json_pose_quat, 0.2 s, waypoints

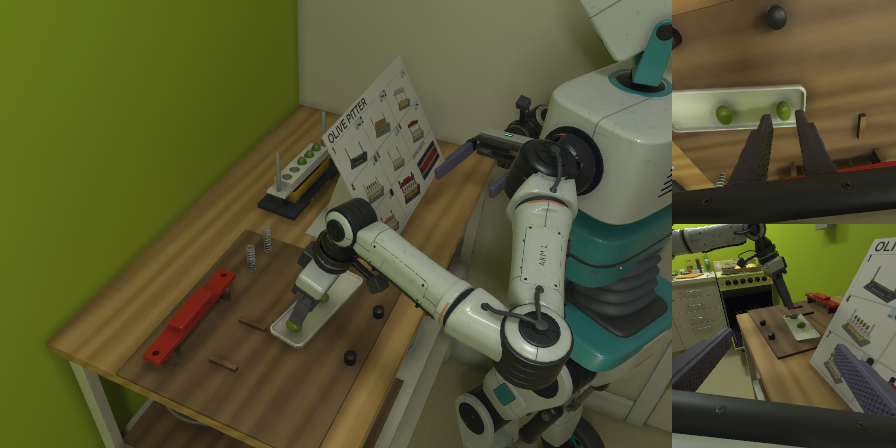R 275 145 156, -17 97 -16, 97 13 -21, 128. L 217 579 75, 31 15 -94, -46 89 0, 29. Base. Camera -406 949 885, 63 -44 -64, -56 -83 2
{"right": {"position": [0.275, 0.145, 0.156], "rotation": [0.537, -0.550, -0.526, -0.363], "gripper": 0.128}, "left": {"position": [0.217, 0.579, 0.075], "rotation": [0.169, -0.231, 0.957, 0.039], "gripper": 0.029}, "base": [0.000, 0.000, 0.000]}

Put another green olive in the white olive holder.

{"left": {"position": [0.218, 0.579, 0.064], "rotation": [0.169, -0.232, 0.957, 0.039]}}
